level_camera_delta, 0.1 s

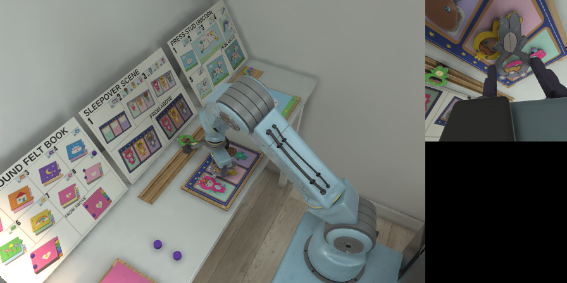R 0 928 794, 0 100 0, 42 0 -91, 54. Camera 1751, -1 72 69, 100 1 0

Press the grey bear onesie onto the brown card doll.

R518500528500535500495
